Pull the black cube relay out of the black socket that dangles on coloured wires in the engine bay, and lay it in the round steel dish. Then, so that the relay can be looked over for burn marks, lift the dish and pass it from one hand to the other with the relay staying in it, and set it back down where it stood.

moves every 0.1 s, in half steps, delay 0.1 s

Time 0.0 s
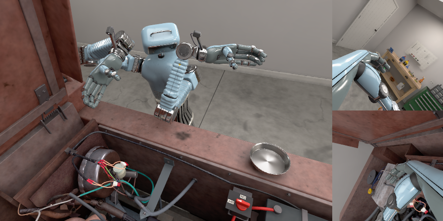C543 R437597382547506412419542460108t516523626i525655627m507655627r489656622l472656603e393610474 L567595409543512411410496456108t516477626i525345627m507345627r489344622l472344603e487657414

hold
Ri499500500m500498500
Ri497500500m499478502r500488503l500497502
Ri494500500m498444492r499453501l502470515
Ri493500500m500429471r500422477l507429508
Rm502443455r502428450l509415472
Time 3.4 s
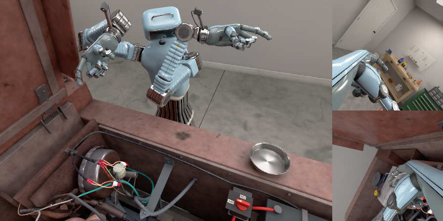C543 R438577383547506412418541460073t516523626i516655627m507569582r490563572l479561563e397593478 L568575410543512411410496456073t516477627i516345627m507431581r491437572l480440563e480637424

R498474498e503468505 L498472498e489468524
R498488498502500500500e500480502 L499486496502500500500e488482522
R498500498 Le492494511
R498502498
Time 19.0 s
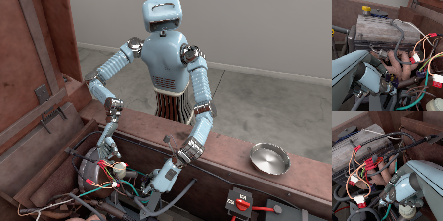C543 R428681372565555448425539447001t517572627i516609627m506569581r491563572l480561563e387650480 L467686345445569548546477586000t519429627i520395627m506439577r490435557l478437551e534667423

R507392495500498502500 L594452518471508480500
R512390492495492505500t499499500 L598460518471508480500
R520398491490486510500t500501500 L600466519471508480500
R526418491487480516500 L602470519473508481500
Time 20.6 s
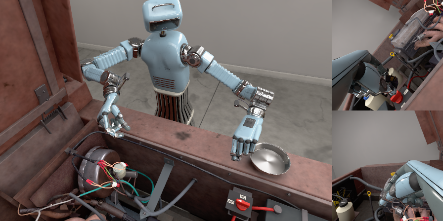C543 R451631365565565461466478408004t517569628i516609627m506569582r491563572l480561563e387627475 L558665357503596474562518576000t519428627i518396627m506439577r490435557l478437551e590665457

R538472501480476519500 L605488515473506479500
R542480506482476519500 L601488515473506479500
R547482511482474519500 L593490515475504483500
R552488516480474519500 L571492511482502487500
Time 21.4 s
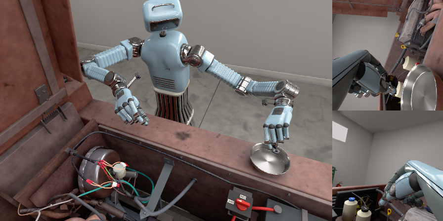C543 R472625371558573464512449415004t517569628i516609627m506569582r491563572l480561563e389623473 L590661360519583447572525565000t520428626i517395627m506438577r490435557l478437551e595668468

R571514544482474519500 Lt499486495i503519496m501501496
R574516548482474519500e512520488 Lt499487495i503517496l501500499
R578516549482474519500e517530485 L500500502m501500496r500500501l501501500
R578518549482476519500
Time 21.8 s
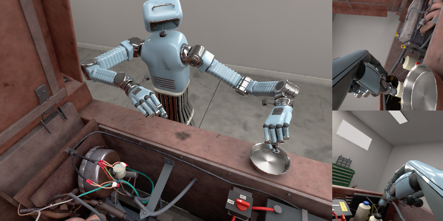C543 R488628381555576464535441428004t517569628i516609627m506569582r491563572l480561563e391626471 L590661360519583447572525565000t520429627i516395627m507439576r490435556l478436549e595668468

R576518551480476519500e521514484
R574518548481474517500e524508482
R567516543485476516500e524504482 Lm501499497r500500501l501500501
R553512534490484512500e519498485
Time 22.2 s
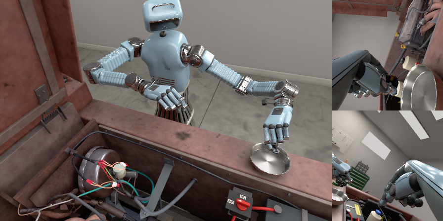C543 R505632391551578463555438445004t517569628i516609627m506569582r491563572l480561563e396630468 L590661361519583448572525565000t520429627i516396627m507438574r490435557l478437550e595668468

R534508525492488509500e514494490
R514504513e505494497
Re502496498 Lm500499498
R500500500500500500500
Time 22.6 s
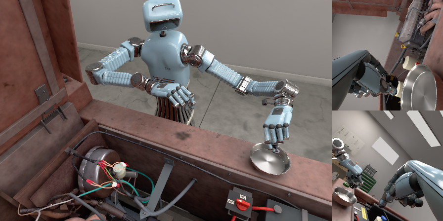C543 R511634395549579463563439452004t517569628i516609627m506569582r491563572l480561563e399629465 L590661361519583448572525565000t520429627i516396627m507437573r490435557l478437551e595668468

hold
Lt499486495m501499498
hold
R496498501 L498498502
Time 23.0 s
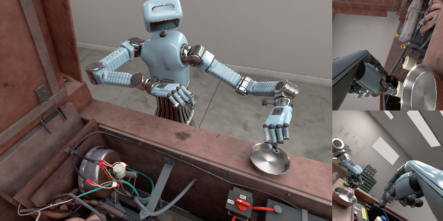C543 R511634395549579463563439452004t517569628i516609627m506569582r491563572l480561563e399629465 L590661360519583448572525565000t520429627i516396627m507435571r490435557l478437551e595668468

Lm500499498
hold
L500498502
Lm500499498
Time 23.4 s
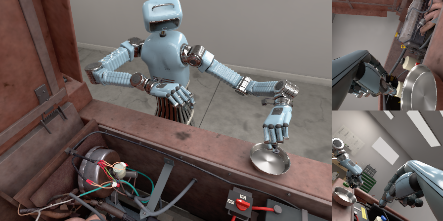C543 R511634395549579463563439452004t517569628i516609627m506569582r491563572l480561563e399629465 L590661361519583448572525565000t519429627i516396627m507434569r490435557l478437551e595668468

hold
Rt499498500i500503501m501500502
Rt498486502i500514503m500504511r499501504l501499503 Lm500498498
Rt499474502i502527502m498533540r498516535l503498522
Rt499465500i505533499m497569545r497555553l498528551
Rt500471497i506528497m499575527r495581541l491573546
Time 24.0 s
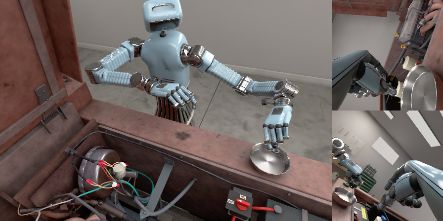C543 R511634395549579463563439452029t516556630i516625630m506577600r492565584l481558571e399629465 L590661361519583448572525565000t519429627i516396627m507431566r490435557l478437551e595668468

Rt500477496i507518498m502542506r500571513l490592512
Rm502522497r503538497l492562488
Rr502516496l500523488
Rl501506495 Lr501500500
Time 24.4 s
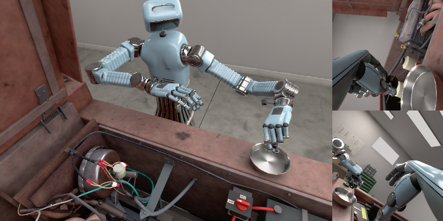C543 R511634395549579463563439452108t516523627i525655628m506648629r488649624l471649609e399629465 L590661361519583448572525565000t519429627i516396627m507431566r490435557l478437551e595668468

Rl502503497
hold
Rt500501500
hold
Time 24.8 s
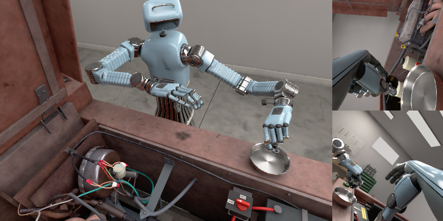C543 R511634395549579463563439452108t516522627i525655628m506655627r489656623l473652606e399629465 L590661361519583448572525565000t519429627i516396627m507431566r491435558l478437551e595668468

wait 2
R500498502
L500496502
Re499502496 Le501508494
R500498502e497504493 Le503514492
Re496506491 Le506516491
R500494502e496506491 Le506514491
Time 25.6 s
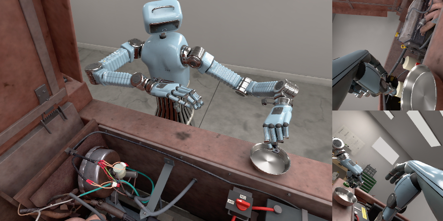C543 R511634395549579463563439452108t516523627i525655628m506655627r489656623l473652606e398629465 L590661361519583448572525565000t519429627i516396627m507431566r491435557l478437551e595669467

Re496506491 Le506516489
Re496506491 Le504516489
R498500500e496508491 Le504518489
Re496508491 Le504516489
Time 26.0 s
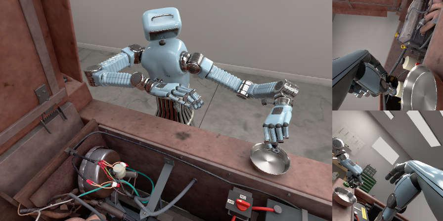C543 R511633395549579463563439452108t516523627i525655628m506655627r489656623l473653606e397631463 L590661361519583448572525565000t519429627i516396627m507431566r491435557l478437551e596673465

Re498508491 L500500500e504514491
Re499506494 Le501510492
R500500502
Re498502498 L498500502e500504498
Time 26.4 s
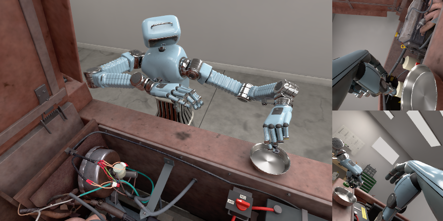C543 R510633395549579463563439452108t516523627i525655628m506655627r489656623l473653606e397632461 L590661361519583448572525565000t519429627i516396627m507431566r491435558l478437551e597676463

L498500502
hold
hold
hold
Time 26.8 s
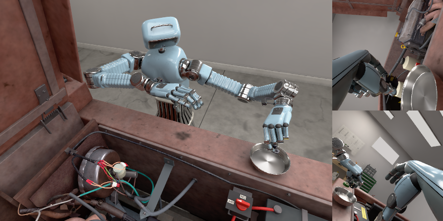C543 R510634395549579463563439452108t516523627i525655628m506655627r489656623l473653606e397633461 L590660361519583448572525565000t519429627i516396627m507431566r491435558l478437551e597676463

Rt500501500i500499500m500498500r500499500l499502499 L500504500
Rt500508501i500488499m500488500r500488500l499489500 L500522500
Rt500510502i500488500m500488500 L498542500
R500500500t500510500i500489500m501488500r500489500l500489499 L498554500
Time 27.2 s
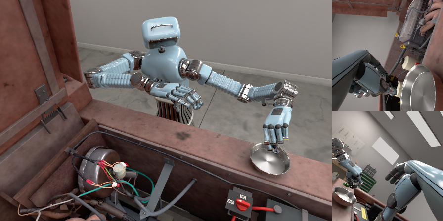C543 R510633395549579463563439452108t516525627i525651628m506650627r489652623l473650607e397633461 L590662361519583448572525565000t519429627i516396627m507431566r491435558l478437551e597677463

Rt500513500i500488500m501488500r500489500l500489499 L498554500
Rt500510500i500488500m500488501r500488500l500488500 L498544500
Rt500508498i500489499m500488500r500488500l500488500 L498532500
Rt500506499i500488500m500488500r500488500l500488500 L498524500
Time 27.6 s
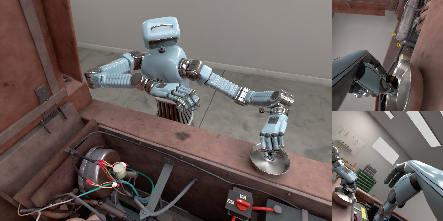C543 R511634395549579463563439452079t516539629i525634627m507633627r489635623l473631606e397633461 L589673360519583447572525565000t519429627i516396627m507431566r491435558l478437551e594684465

Rt500507500i500488500m500488500r500488500l500495500 L500518500t501489496i502513497r499500500
Rt500512500i500489500m500490500r500489500l500495500 L500510502t500496499i500504499
Rt500512500i500495500m500495500r500495500 L500504502t500501500i500499500r501500500
Rt500512499i500496500m500497500r500496500 Lt500503500i500497500r501500500
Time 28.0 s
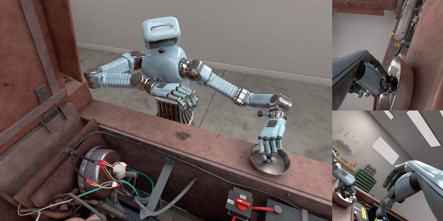C543 R511634395549579463563439452054t516549628i525619627m507618627r489620623l473621606e397633461 L589678360519583447572525565000t519430627i516395627m507431566r491435558l478437551e594687466

Rt500501500 Lt500504502i500496500
Rt500508500i499492499m500495499 Lt498511500i500489500m500501507r499502506l501502504
Rt500503500i500498500m500499500 Lt498504500i500492500m500501510r499501505l500501504
Rt500513499i499494500m500497500 Lt498502498m500500509r499501509l501501507
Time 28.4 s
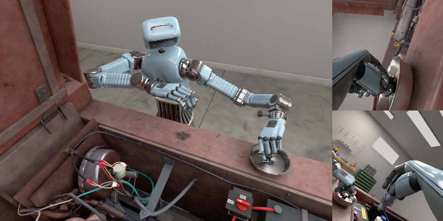C543 R510634395549579463563439452039t516558628i525613627m507614627r489616623l473619606e397633461 L589678360519583448572525565011t518437630i516389628m507432568r492436559l479438552e594687466

Rt500502499i500504500m500502500 Lt498496498m500499505r499500505l501500504
Ri500504500m500502500 Lm500500504r499499504
Lm500502508r500500503l501500502
Lr500500503
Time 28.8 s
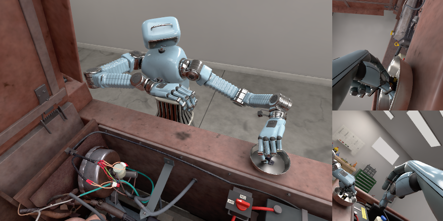C543 R510634395549579463563439452033t516564627i524614627m507614627r489616623l473619606e397633461 L589678360519583448572525565018t518440627i516384627m507429573r490436567l479439558e594687466

Rt500499500 L500496502l501500502
L500478502r500500502l501500502
L502460502500500502500m500500502
L504448509501498506500l501500502
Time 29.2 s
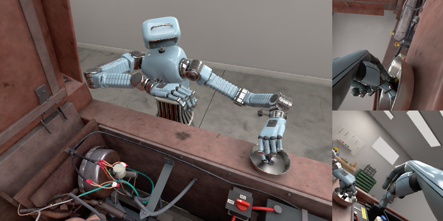C543 R511634395549579463563439452035t516564627i525615627m507615627r489616623l473619606e397633461 L589676360519583447572525565014t517438627i516384627m507431580r491436570l479439561e594686466

L509444516500498510500r500500501
L519450530501496518500
L527460542502496525500
L530472546501494529500
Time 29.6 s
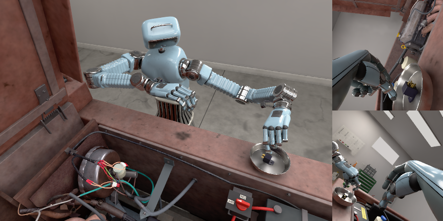C543 R510634395549579463563438452035t516564627i525615627m507615627r489616623l473619606e397633461 L591665364513584448568530567014t517438627i516384627m506431581r491436572l480439563e596681466

L532478549500494531500
L530482546501494529500
L527484542501494527500
L520488532502496521500
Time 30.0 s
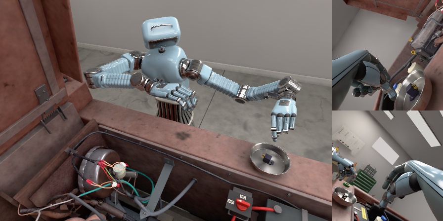C543 R511634395549579463563439452035t516564627i525615627m507615627r489616623l473619606e397633461 L597660374496586448557544569014t517438627i516384627m506431581r491436572l480439563e596684470

L514492523501498514500
L508494512
hold
L500500502500500500500
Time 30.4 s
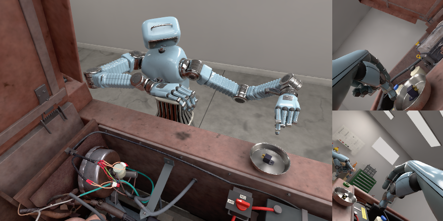C543 R511634395549579463563439452035t516564627i525615627m507615627r489616623l473619606e397633461 L600658379487585449550550571014t517438627i516384627m506431581r491436572l480439563e596685473

L498500502
hold
Lt499504501i500494501m500499505r500500501
Lt499515503i502482503m499492522r499498512l501501507
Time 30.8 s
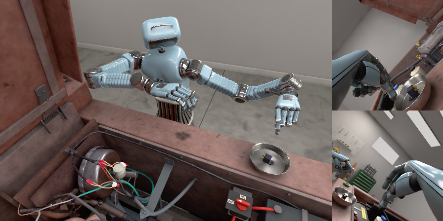C543 R510634395549579463563439452035t516564627i525615627m507615627r489616623l473619606e397633461 L600658379487585449550550571014t517438627i516384628m506431581r491436572l480439563e596685473

Lt499523502i504471501m498457543r497475543l501494533
Lt500531499i507473498m499435540r495435551l497460554
Lt500525497i507480497m501428519r498423533l492415535
Lt500517497r501438506l491416503
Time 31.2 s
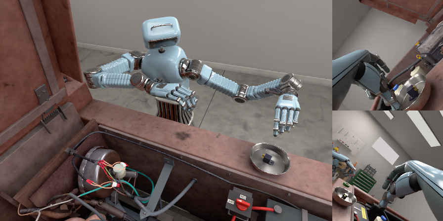C543 R510634395549579463563439452035t516564627i525615627m507615627r489616623l473619606e397633461 L600658379487585449550550571085t516466629i522352628m505378629r487392625l479415614e596685473

Lm501479497l496455487
Lt500503499r501486496l500486491
Ll500494495
Lm500499500l500495496
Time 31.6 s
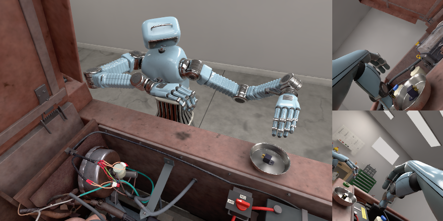C543 R510634395549579463563439452035t516564627i525615627m507615627r489616623l473619606e397633461 L600658379487585449550550571108t516478626i525345627m506345627r488346623l472348606e596685473

hold
hold
L500504500502500502500t500495500i500506500m500507500r500506500l500503503
L500508500501500504500t500491502i500512500m500512500r500512500l500509503
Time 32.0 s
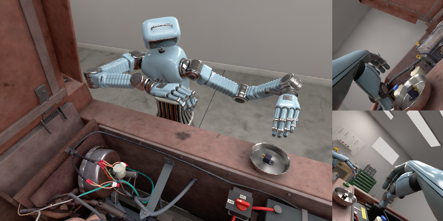C543 R510634395549579463563439452035t516564627i525615627m507615627r489616623l473619606e397633461 L600658379487585449550550571108t516477626i525345627m506345627r488345622l472344603e596685473

L502508502499498504500t500489501i500512500m500513500r500512500l500509502
L502508502499498504500t500490500i500512500m500513500r500512500l500511499
L500508502501500506500t500488500i500512500m500512500r500512500l500511499
L500508500501500506500i500512500m500512500r500512500l500511500
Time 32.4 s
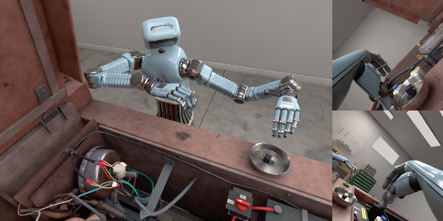C543 R510634395549579463563439452035t516564627i525615627m507615627r489616623l473619606e397633461 L600660380485585449547551571086t516464628i525362627m506363627r488361622l472359607e595687473

L502508500499498504500i500512500m500512500r500512500l500512500
L502508502499498504500t500495499i500512500m500512501r500512500l500512500
L500508502501500504500t500492500i500512500m500512501r500512500l500511500
L500508502501500504500t500489500i500512500m500511500r500512500l500511500
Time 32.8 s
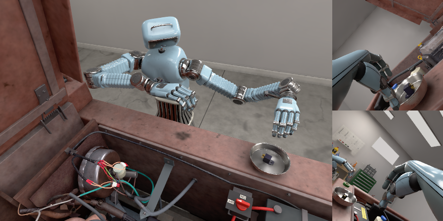C543 R511634395549579463563439452035t516564627i525615627m507615627r489616623l473619606e397633461 L601662380482584449545553572062t516456628i525378627m506378627r489377622l472375606e594689474

L500508502499498506500t500489500i500505500m500505500r500505500l500505500
L502508502499498506500t500489499i500504500m500504500r500504500l500504500
L502508500501500504500t500489499
L500508500501500504500t500497500i500501500m500501500
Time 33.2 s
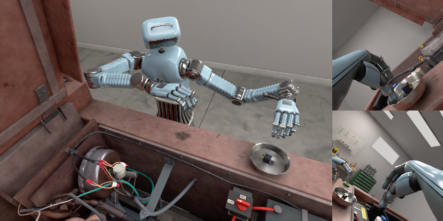C543 R510634395549579463563439452035t516564627i525615627m507615627r489616623l473619606e397633461 L601664380479583449542555572039t516442628i525387627m506387628r489386622l472383606e593691474

L500508502499500504500t500495500i500505499m500503499
L500510502499500504500t500496499i500501500m501500500
L502510502501498504500i500499500
L502508502501498504500t500499500i500499500m500499500
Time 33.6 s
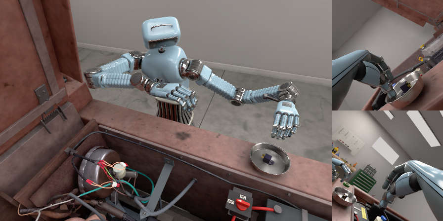C543 R510634395549579463563439452035t516564627i525615627m507615627r489616623l473619606e397633461 L601666380476583449540556572031t516436627i525390627m507388627r489387622l472384606e593692474

L500508502499500504500t500499500i500499500
L500508500499500504500
hold
hold
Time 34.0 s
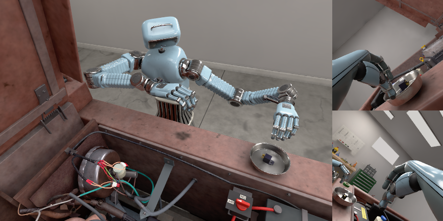C543 R510634395549579463563439452035t516564627i525615627m507615627r489616623l473619606e397633461 L601668380474582449538557573030t516435627i525388627m506388627r489387622l472384606e592694475

L500498502500500502500
hold
L500502500
L496516497
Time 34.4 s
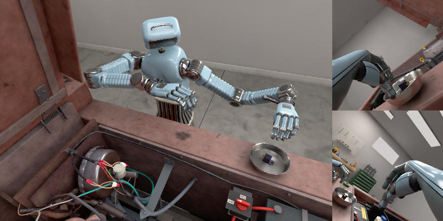C543 R511634395549579463563439452035t516564627i525615627m507615627r489616623l473619606e397633461 L601668380473582449537558573030t516434627i525388627m506388627r489387622l472384606e591694475

L495528495
L495534493
L494532491
L494528491
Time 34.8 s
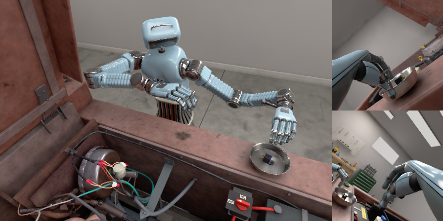C543 R510634395549579463563439452035t516564627i525615627m507615627r489616623l473619606e397633461 L600674378474582449537557573030t516434627i525388627m506388627r489387622l472384606e590697475

L494522491
L494518491
L494516491
L497510495
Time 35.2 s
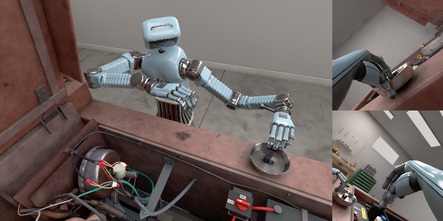C543 R510634395549579463563439452035t516564627i525615627m507615627r489616623l473619606e397633461 L599679376473582449537558573030t516434627i525388627m506388627r489387622l472384606e587699474

hold
L500498500
Lt500497501i500505500m500505500r500505500l500505500
Lt500495501
Lt500495500i500505500m500505500r500505500l500505500
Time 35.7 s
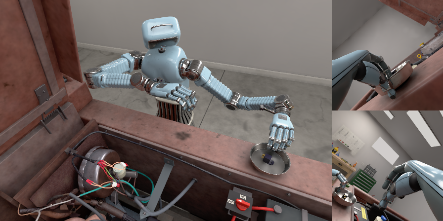C543 R510634395549579463563439452035t516564627i525615627m507615627r489616623l473619606e397633461 L599680375473582449537557573028t516434627i525389627m506389627r489388622l472386606e587700474

Lt500495499i500505500m500505500r500505500l500505500
Li500505500m500505500r500505500l500505500
Li500505500m500505500r500499500l500505500
Li500505500m500505500l500505500
